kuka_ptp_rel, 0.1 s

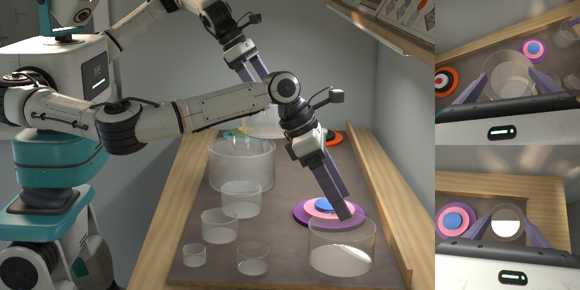R joints 86 33 -73 56 -113 75 -154, 725 -316 143, 48 -3 -88, -8 -100 0, 90. L joints 129 27 -116 98 -85 61 -122, 578 89 249, 54 -11 -83, -20 -98 0, 119. Torso joints 383. Base. Camera 597 -1339 603, -11 94 -32, 99 11 -2

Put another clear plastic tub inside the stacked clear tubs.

R: PTP_REL {A1 -0.13, A2 0.05, A3 -0.02, A4 0.07, A5 -0.03, A6 -0.12, A7 0.04}
L: PTP_REL {A1 1.96, A2 1.27, A3 -0.84, A4 5.01, A5 -0.68, A6 -0.61, A7 3.13}
L: GRIP(121.2)
SET_torso({t1 1.2})
